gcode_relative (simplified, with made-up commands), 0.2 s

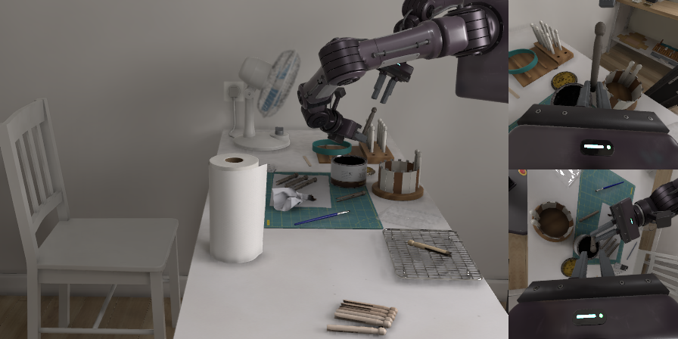R 396 -12 270, 14 46 -87, 57 68 45, 21. L 418 55 158, -23 -85 -48, -96 27 -1, 11. Base. Camera -503 1811 687, 57 -76 -31, -80 -60 0

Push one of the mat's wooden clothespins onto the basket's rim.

T1 G91 G1 X0.6 Y1.0 Z-1.8 A-0.6 B-1.3 C2.5 S21.4
T2 G91 G1 X0.0 Y0.0 Z0.0 A0.0 B0.0 C0.0 S0.0
